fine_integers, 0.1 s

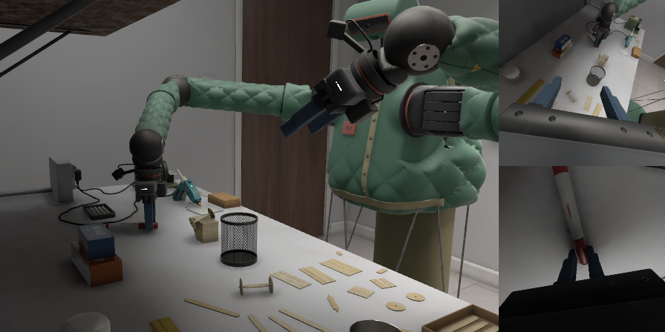R 771 -139 21, -1 1 -100, -49 -87 0, 19. L 690 382 309, 28 -77 -57, -94 -34 0, 71. Camera 1122 908 353, -53 -84 -16, -85 53 1
77065,-13924,2146,-30347,8003,254,1902,69034,38164,30929,19630,-13767,10199,7144

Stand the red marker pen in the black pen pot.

76733,-13309,5995,-30087,7935,1367,0,69044,38159,30930,19626,-13768,10193,7144
